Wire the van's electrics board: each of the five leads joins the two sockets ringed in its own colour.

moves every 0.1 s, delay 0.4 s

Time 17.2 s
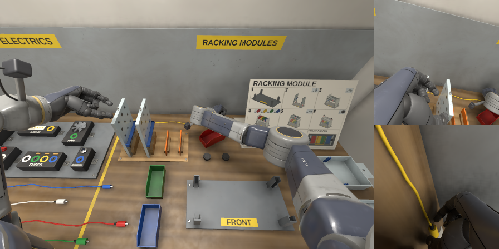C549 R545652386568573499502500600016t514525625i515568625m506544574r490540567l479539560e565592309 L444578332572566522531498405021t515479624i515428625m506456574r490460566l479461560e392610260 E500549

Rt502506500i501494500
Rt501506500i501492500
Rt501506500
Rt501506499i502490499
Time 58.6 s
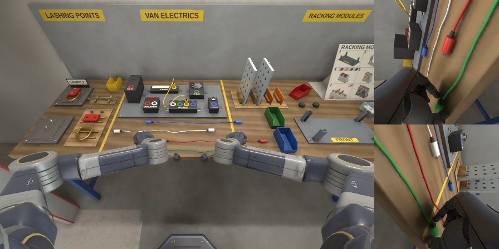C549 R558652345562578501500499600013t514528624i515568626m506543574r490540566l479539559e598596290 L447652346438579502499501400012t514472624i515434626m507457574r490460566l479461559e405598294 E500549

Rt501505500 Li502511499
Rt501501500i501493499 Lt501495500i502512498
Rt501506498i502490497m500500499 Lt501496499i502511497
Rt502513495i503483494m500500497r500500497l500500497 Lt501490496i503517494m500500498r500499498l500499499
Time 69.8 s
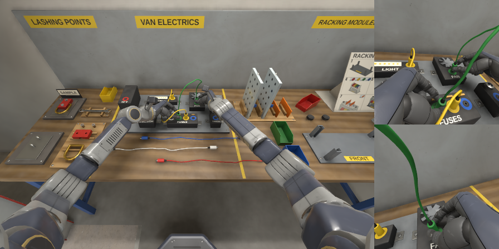C549 R514638413436564543549491587002t517536624i518561626m506545563r490543556l478542551e570607299 L488637386577564503500505400003t517468625i516443626m507455563r490457556l478459551e414613288 E500549

R502513499499501501500t499526489i503472488 L501512498497501501500t501471488i506528486
R502514499498501502500i504472487 L501511499
R502516498498500502500 L501511498i505529486
L501511497498500502500
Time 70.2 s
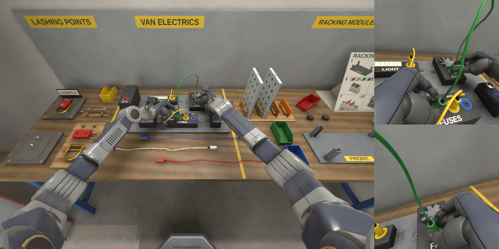C549 R514638414436563544549491586002t517536624i517560626m506545563r490543556l478542551e570608299 L488638386577564503500504400003t517467625i516443626m507455563r490457556l478459551e414613288 E500549

Rt500525489
L501511498
L501511498498501501500
hold
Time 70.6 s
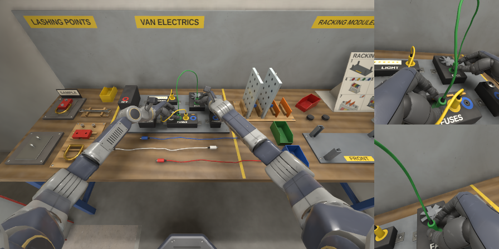C548 R514639414433560544550492586001t518537624i515560626m506545563r490543556l478542551e570608299 L487639386577564502500503400002t519466624i516442626m507455563r490457556l478459551e414613288 E500549

hold
hold
hold
R500505499t499514495i503483494
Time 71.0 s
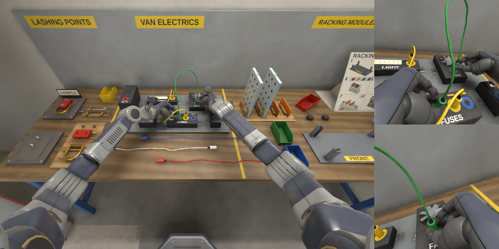C548 R515639414433560544550492586000t520537624i515561626m506545563r490543556l478542551e570608299 L487639386577564502500503400003t519467624i517443626m507455563r490457556l478459551e414613288 E500549

R500499499t500501500i500498500e504495503
R500498499t500499500i500501500
Rt500498500i500502500
R500499500t500497499i500503499
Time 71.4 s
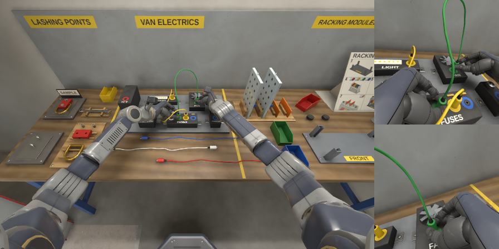C548 R515639414433560544550492586000t520537624i515561626m506545563r490543556l478542551e570608299 L487639386577564502500503400003t519467624i517443626m507455563r490457556l478459551e414613288 E500549

R500499500t500497499i499503499
Rt500497500
Rt498497501i500501500m500499505r500498503l501498503
Rt497497501i500499500r500499503l500499503
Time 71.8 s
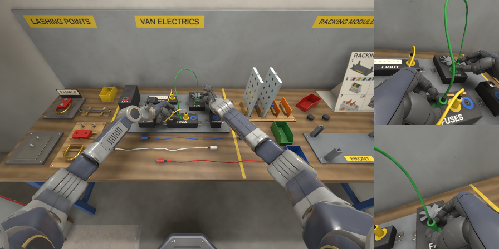C549 R515638413434562543550493586005t520534624i515564626m506545563r490543556l478542551e572607299 L487638385577564501500503400003t519467625i517443626m507455563r490457556l478459551e414613288 E500549

Rt496498501m500499508r500498506l500499504
Rr500499504
Rt498499500m500501504l501498504
R500501500i500499500m500500502r500500502
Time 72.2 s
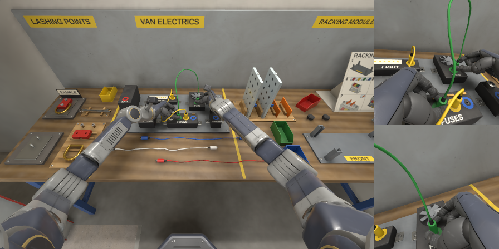C549 R515638413434562543550493586010t518530624i515567626m506543566r490542558l478541553e572607299 L487639385577564501500503400003t519467625i517443626m507455563r490457556l478459551e414613288 E500549

Rm500500502r500500502l501499503
Rm500500502r500500502
R500500500r500500502
R501498501499500500500l500500501
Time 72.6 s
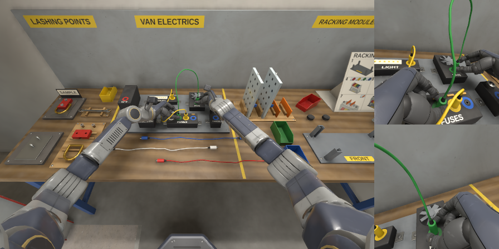C549 R515638413434562543550493586011t515529625i515566626m507543572r490541562l478539557e572607299 L487639385577564501500503400003t519467625i517443626m507455563r490457556l478459551e414613288 E500549

R500494501498500501500
R500491502498500502500
R500491502498500502500
R501493501498500501500
hold
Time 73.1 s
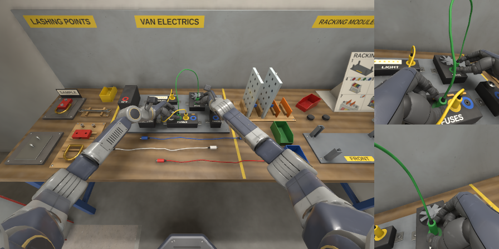C549 R515638413434562543550493587011t515529624i515565626m507543574r490541565l479539559e572606299 L487639385577564501500503400003t519467625i517443626m507455563r490457556l478459551e414613288 E500549

hold
hold
Rt500505500i501494500
hold
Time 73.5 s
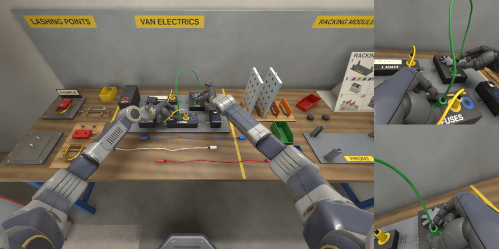C549 R515634414433562541550497587011t515529624i515565626m507543574r490541566l478539560e573604301 L487639385577564501500503400003t519467625i517443626m507455563r490457556l478459551e414613288 E500549

Rt500505500i501494500
Rt500504500i501494500
Rt500504500i501494500
Rt500503499i500496499
Rt500504498i500496498m500500498r500500498l501501498
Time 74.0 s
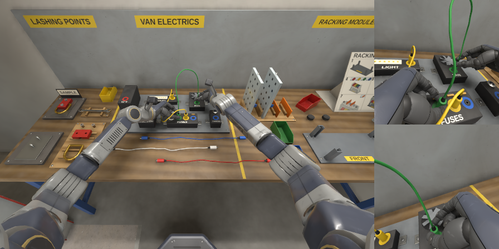C549 R515634414433562541550497587004t515533624i516560626m507543574r490541566l478539560e573604301 L487639385577564501500503400003t519467625i517443626m507455563r490457556l478459551e414613288 E500549

Rm500500497r500500497
Rm500500497l501500497
Rm500500497r500500497l500500498
hold
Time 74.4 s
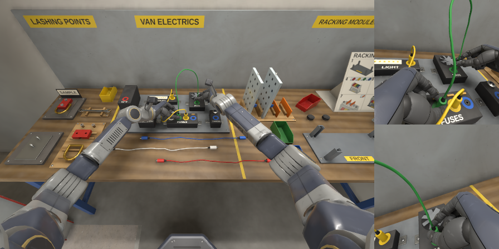C549 R515634414433562541550497587001t515534625i516557626m507543574r490541566l478539560e573604301 L487639385577564502500503400003t519467625i517443626m507455563r490457556l478459551e414613288 E500549

hold
R500503500501500499500i500496499m500500498r500501499l500501499
R499505499502500499500t500506499i501493498r500501498l500501498
R499507499502500499500t499508498i501492497m500500497r500501497
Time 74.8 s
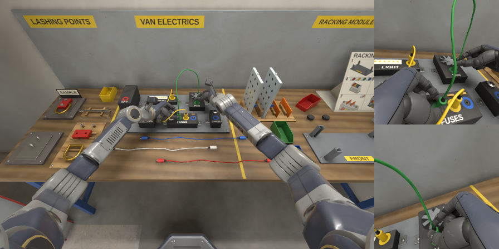C549 R515634414433562541550497587000t516535624i516557625m507544570r490541562l479539557e573604301 L487639385577564502500503400003t519467625i517443626m507455563r490457556l478459551e414613288 E500549

R499509499502500498500t499509498i502491497m500500497l501501498
R499509499m500500497r500501497l501501498
Rm500501497l500501498
Rl500500498
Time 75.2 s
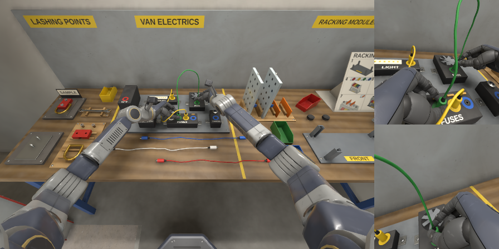C549 R515634414433561542550495587000t517536624i516556625m507544568r490541560l478541555e572605300 L487639386577564502500503400003t519467625i517443626m507455563r490457556l478459551e414613288 E500549

hold
Rt496507497l500500499
hold
hold
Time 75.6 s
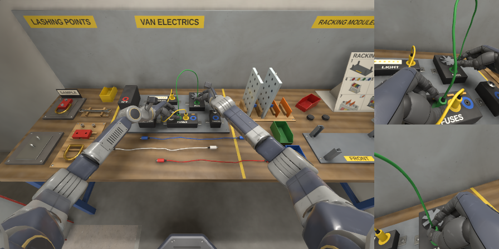C549 R514634414434561543549492587000t518537624i517556625m507544564r490542557l479542552e572606300 L487639386577564502500503400003t519467625i517443626m507455563r490457556l478459551e414613288 E500549

R500510499500501499500
R501512498
R501513498500500498500
R501514498500500498500
R501514499500500498500
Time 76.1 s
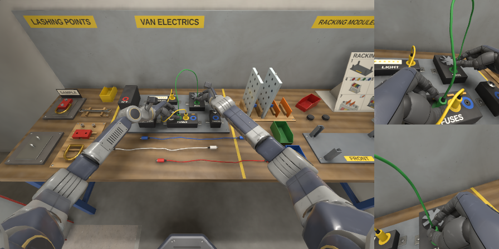C549 R514634414434561544550492586000t518536624i517556625m507545563r490542556l478542551e572606300 L487639386577564502500503400003t519467625i517443626m507455563r490457556l478459551e414613288 E500549

R501514499t498508498m500500499r499501499
hold
hold
R500515499
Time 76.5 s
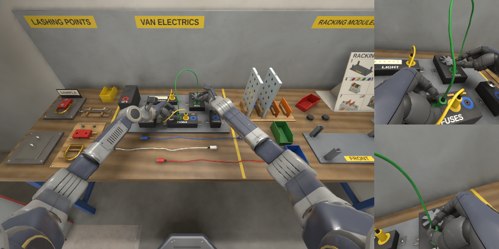C548 R514635414434560545549489586000t518536623i517556625m507545563r490542556l478542551e571608299 L487639386577564502500503400003t519467624i517443626m507455563r490457556l478459551e414613289 E500549

R500516499499501498500
R500518498
R500519498499501498500
hold
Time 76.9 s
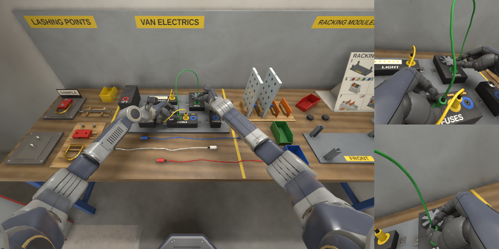C548 R515635414434560546549488586000t519537624i517557626m507545562r489543556l478542551e571608299 L487639386577564502500503400003t519467624i517443626m507455563r490457556l478459551e414613289 E500549

hold
hold
R500518498497500498500
R500519497498500498500
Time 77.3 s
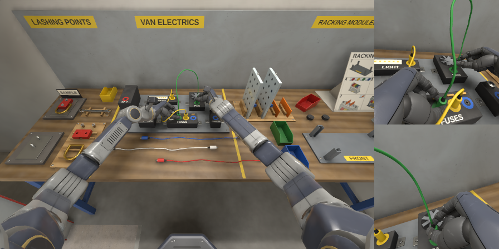C548 R515635414435559548550485586000t520538623i518558626m507545562r489543556l478542551e570609298 L487639386577564502500503400003t519466624i517442626m507455563r490457556l478459551e414613289 E500549

R500521497
R500522496498501498500
R499523496498501497500
hold
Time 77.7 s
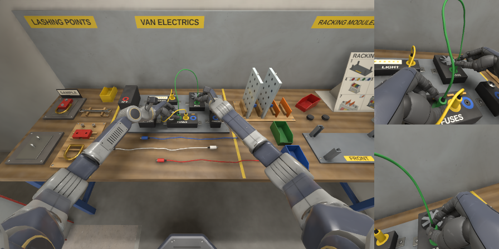C548 R515635414435559548550485586000t521539623i518559626m507545562r489543556l478542551e570609298 L487639386577564502500503400003t519466624i517442626m507455563r490457556l478459551e414613289 E500549

hold
hold
hold
hold
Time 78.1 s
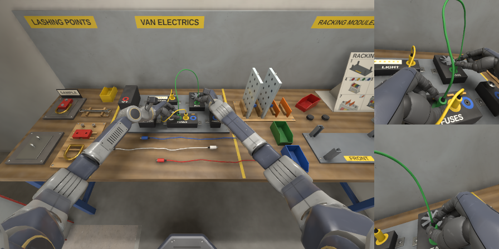C548 R515636414436559550550482585000t521540623i518560626m507545562r489543556l478542551e569611297 L487639386577564502500503400002t519466624i517442626m507455563r490457556l478459551e414613289 E500549

R500523497
R499525497497500498500
R499526496
R499526496497501498500
hold
R500523497
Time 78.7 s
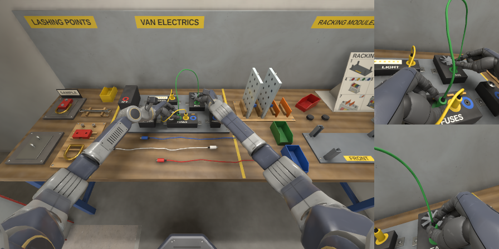C548 R515636414436558550549481585000t521541623i518561627m507545562r489543556l478542551e569612296 L487639386577564502500503400002t519466624i517442626m507455563r490457556l478459551e414613289 E500549

hold
hold
hold
R501510499t497502499i500490497
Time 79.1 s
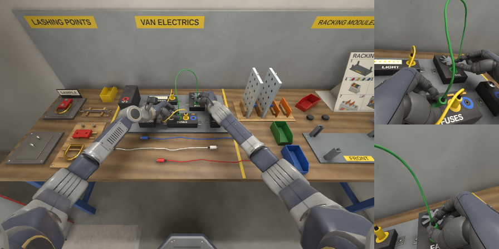C548 R514637414437558551549479584000t521540623i518562627m507545562r489543556l478542551e568613295 L488639386577564502500503400002t519466624i517442626m507455563r490457556l478459551e414613289 E500549

R500499500t500501500i500498500e507491506
R500498501t501499500i500502500e506491506
Rt501498500i500504500e502496503
Rt500497500i500505500
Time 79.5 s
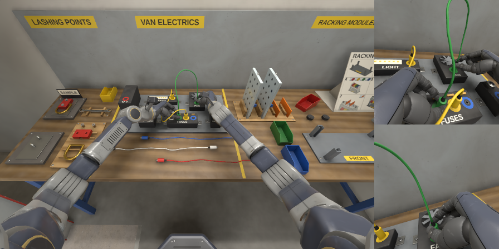C548 R514637413437558551549479584000t521540623i518562627m507545562r489543556l478542551e568613295 L488639386577564502500503400002t519466624i517442626m507455563r490457556l478459551e414613289 E500549

Rt499494500i500506500m500500501r500499501l500500501
Rt496493501i498502499m500499506r500498503l501499504
Rt496494501i498499499m500500507r501497504l500499503
Rt496494501i498499499m500500506r500499506l501498505 L501509497t499478492i503522490
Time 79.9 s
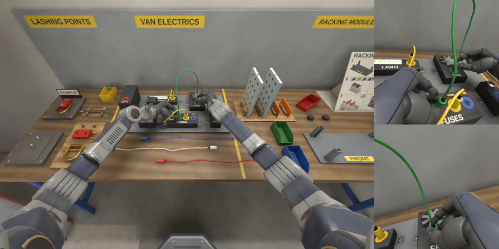C549 R514636413438561550550482585001t521539623i518564627m507545562r489543556l478542551e570611296 L487639385577564501500503400003t519467625i517443626m507455563r490457556l478459551e414613288 E500549

Rm499500506r500499504l500500503 L501503498t500492498i501508498
Rt498497500m499499504l500500503 L501497499t500501500i499499500
Ri499500500m500499503r500500502l500500502 L501496499t500502500i499498500
Rr500500502 Lt500503499i499497499
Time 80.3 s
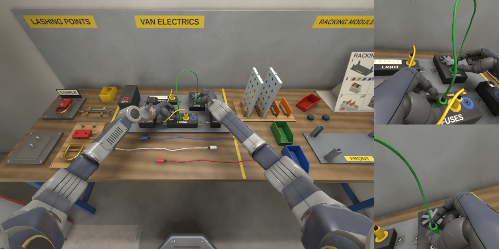C549 R514636413438561549550482585010t517531624i516567626m507544568r490540560l478541554e570611296 L487639385577564501500503400003t519467625i517443626m507455563r490457556l478459551e414613288 E500549

Rm500500501r500500502 Lt500503499i499496499
R501499498r500500502l501500501 Lt498504500i499494500m500501505r500502503l500500503
R503498497500500499500 L497498499t497501500i499496500m500501504r500501503l500501503
R505497495l501499501 L494496499500500501500t497499500m499501508r500502506l501502506
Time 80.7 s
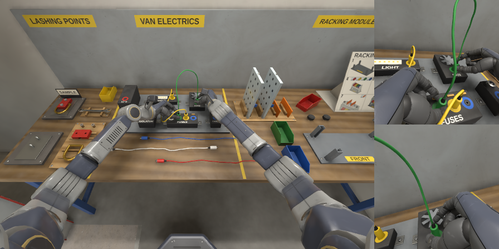C549 R514636412438561549550482585013t515527624i516567626m506543573r490540563l478540558e570611295 L488638385576565500499501400006t519469625i517441626m507455563r490457556l478459551e414612287 E500549

R509494491499499498500 L489492498500500503500r500501503l501501503
R512491487499499496500t500498500i500501500 L485489497500500504500t499503500i500497500m500499504r500500502l500500503e489490501
R516487482498499493500 L482485496500500507500t499503500m500500502r500500502l500500502
R517485477496498491500 L480482494500500510500m500500502
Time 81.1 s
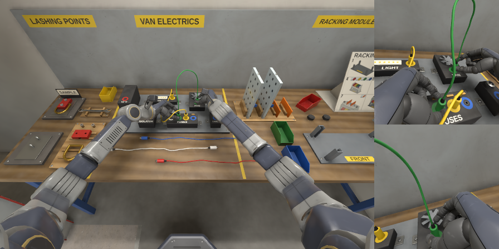C549 R515636412438561549549481585013t515527624i515567626m506543574r490540566l479540559e571611294 L487637385576565500499501400012t517473624i516435626m507456567r490458559l478459554e413611287 E500549

R517482473495497488500 L480480492500500513500m500500502r500500502
R517481469495497485500 L481480490500500515500r500500502l501500501
R517480467494497483500e524487497 L481480490500500517500m500500501
R517480467494497483500e523483499 L482480489500501517500l501500501
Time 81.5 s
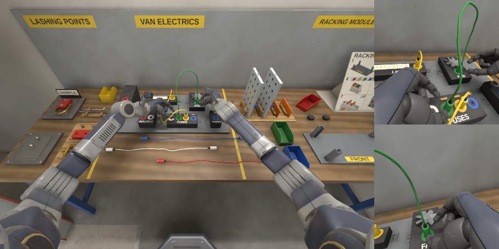C549 R521632405442567547547480586015t515525624i515568626m506543574r490540566l479539560e580611290 L480632384571571500500501400015t515474624i516432626m506457572r490459563l478460558e407607287 E500549

R517482468494496483500e521482500 L484481489500501517500r500501501
R517484469493496483500 L485483489500500518500
R519488473493497482500 L489488489499500518500
R520492478493497482500 L494493489499500517500e498477511
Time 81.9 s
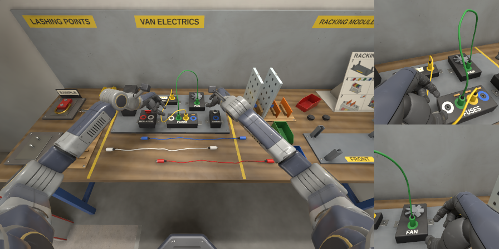C549 R529624392457582539539478589016t515525624i515568626m506543574r490540566l479539560e590606288 L470624380552585501499501400015t515475624i516432626m506457574r490459565l479461559e400598289 E500549

R522498484494497483500 L500499489500500517500e501479512
R522502487494497483500 L502502489500500518500
R522504488494497483500 L504504488500500518500
R522504488493497483500e508483503 L505504488500501518500
